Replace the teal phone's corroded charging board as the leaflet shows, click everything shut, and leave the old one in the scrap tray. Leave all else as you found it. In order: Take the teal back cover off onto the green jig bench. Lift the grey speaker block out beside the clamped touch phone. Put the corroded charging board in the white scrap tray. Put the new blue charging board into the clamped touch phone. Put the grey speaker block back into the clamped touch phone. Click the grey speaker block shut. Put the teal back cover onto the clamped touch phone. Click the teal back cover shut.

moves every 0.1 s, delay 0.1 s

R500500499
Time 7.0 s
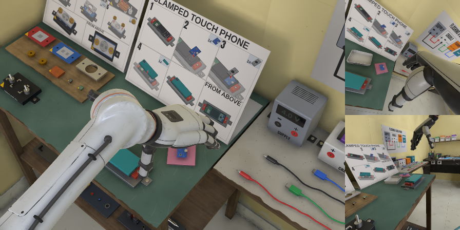C552 R498710389500600500577499563136t521485675i530648677m506649678r482650673l460647646e420660278

R495503503500499500500t500506501i500494501m500494500r500494500l500496502
R487507509500498500500t500511501i500489501m500488500r500488500l500492504
R478513516500497500500t500511501i500488501m500488500r500488500
R471518522500496500500t500512500i500489500m500488500r500488500
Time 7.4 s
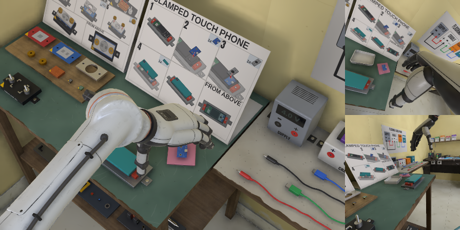C552 R496711390500600500576500565130t521491676i530641678m506643678r482643673l460642648e421660278

R467521525500495500500t500512500i500489500m500488500r500488500l501497502
R466522526500494500500t500512500i500490500m500488500r500488500l501496502
R464522526500494501500t500512500i500489500m500488500r500488500
R464522526501495501500t500511500i500489500m500488500r500488500l500494503
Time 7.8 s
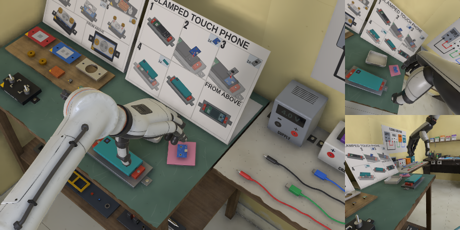C552 R480721402501600499571500571095t521508677i530625678m506625678r482625673l461636651e424660279

R465522526501495501500t500510500i500489500m500488500r500489500l500492503
R465522526501494501500t500508500i500496500m500495500r500495500l500491503
R470524522501495501500t500502500i500495500m500496500r500497500l500490501
R477528517501496501500t500502500l499492499
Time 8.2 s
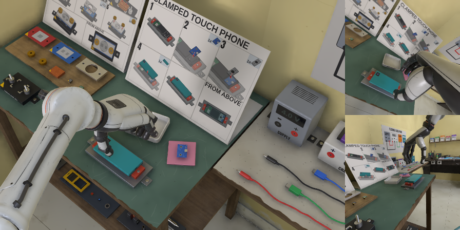C552 R466730413501600499566500575073t521519677i530614678m506613678r482613673l462625656e427659284

R486529510l499492499
R495523503t500510499i500494499m500497499
R500515499t500501500i500499500m500499500
R501509499i500502500m500501500
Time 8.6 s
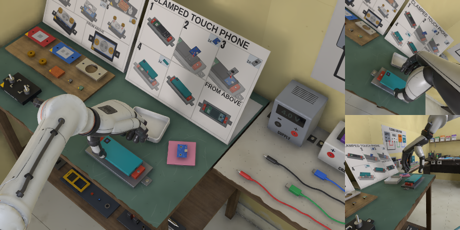C552 R459743418501600499563500578062t522526676i530608678m506610677r482612673l460615655e428659289

R501504499
hold
hold
hold
hold
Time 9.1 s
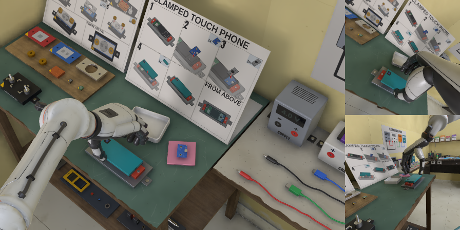C552 R459744418500600500563500578068t521522677i530611678m506611678r482612673l460615655e428659289

hold
hold
R501498498
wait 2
R500501499
R501508497
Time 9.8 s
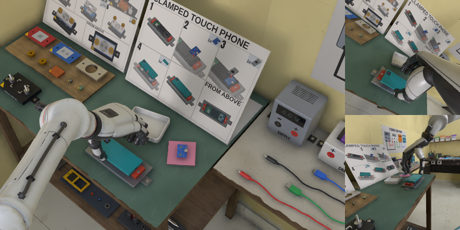C552 R459744418500600500563500578068t521522677i530611678m506611678r482612673l460615655e428659289

R501515496
R501518497
R501516498
R501510499
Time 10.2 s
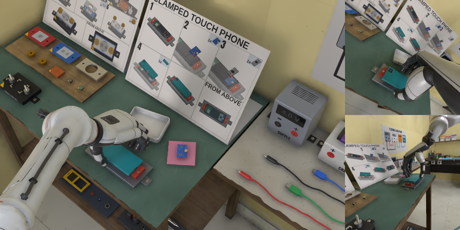C552 R459751417500600500563500578068t521522677i530611678m506611678r482612673l460615655e428659289

R500505499
R500501499
hold
hold
hold
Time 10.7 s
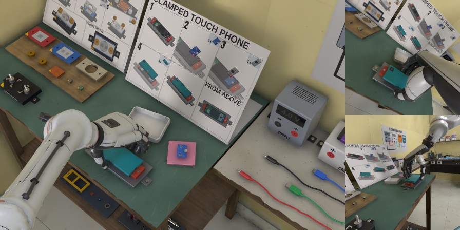C552 R459753417500600500563500578068t521522677i530611678m506611678r482612673l460615655e428659290

hold
Rt500505500i500495500m500495500r500495500l500496500
hold
Rt500505500i500495500m500495500r500495500l500496500
Rt500504500i500495500m500495500r500495500l501496500
Rt500504500i500499500m499500500r500495500l501496500
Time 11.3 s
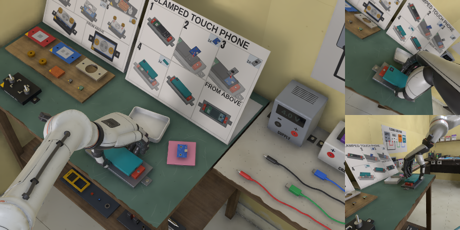C552 R459753417500600500563500578058t522527677i530606678m506606678r482607673l460610655e428659290

Rt500504500m500501500r500495500l500496500
Rt500506499i500495499m500497499r500499500l500495500
Rt501521495i500486497m501493498r500496499
Rt503535490i499479495m500489497r500494499
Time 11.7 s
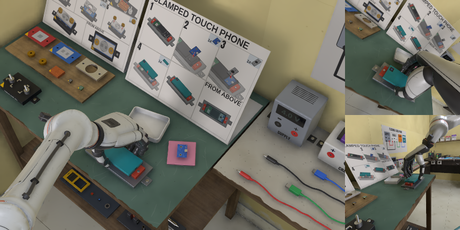C552 R459753417500600500563500578054t522530677i530605678m506606678r482605673l461604655e428659290

Rt503539488i499477495m500488497r500493498
Ri499477495l500498500
hold
Rm501488497r501494499
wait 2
R500495499
R500489499
R499480500
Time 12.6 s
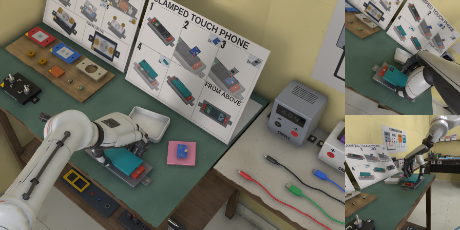C552 R459753417500600500563500578052t522532676i529604678m506605678r482604673l461601655e428659290

R496477503
R482484515
R467493528
R459499535
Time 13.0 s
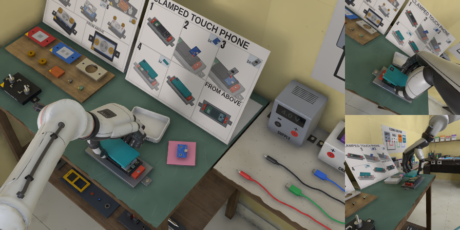C552 R456744419500600500563500578051t523532676i529605678m506605678r482604673l461601655e428659290

R459500535
R458500535
R459501535
R461502533
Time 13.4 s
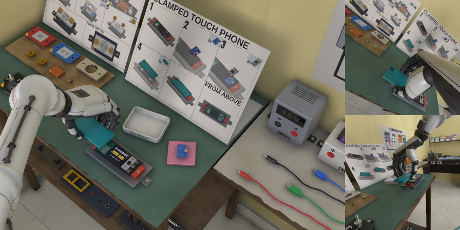C552 R438744435501600499563500578051t523532676i529605678m506605678r482604673l461601655e427660305

R463505531
R474514521
R487523511
R497525503t500538488i500476495
